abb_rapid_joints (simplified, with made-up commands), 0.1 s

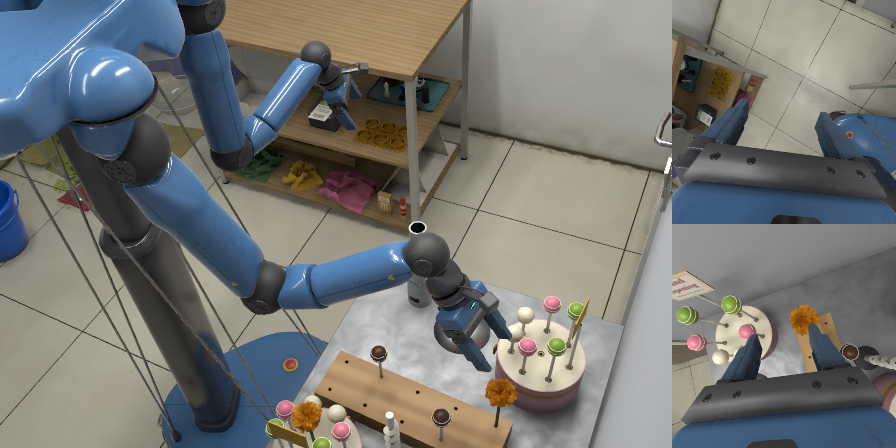R joints 4 18 99 -14 -85 -154, 635 -303 239, 50 -27 -83, -52 -85 -3, 66. L joints 53 -8 121 6 -91 121, 322 499 163, 30 23 -93, -8 -96 -27, 94. Torso joints 803. Base. Camera 537 -994 1290, -14 68 -72, 99 9 -11
T_ROB_R: MoveAbsJ [3.6,17.6,99.4,-13.8,-85.4,-154.4], v10, fine, tool0;
T_ROB_R: g_MoveTo 66.5;
T_ROB_L: MoveAbsJ [53.0,-8.4,120.8,5.9,-90.9,121.0], v10, fine, tool0;
T_ROB_L: g_MoveTo 94.0;
Set_torso [802.6];
Set_base [0.0,0.0,0.0];

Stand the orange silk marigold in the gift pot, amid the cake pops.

T_ROB_R: MoveAbsJ [6.2,12.5,102.3,-13.5,-79.3,-158.5], v300, fine, tool0;
T_ROB_L: MoveAbsJ [53.0,-8.4,120.7,5.9,-90.9,121.0], v10, fine, tool0;
Set_base [0.1,0.0,0.0];
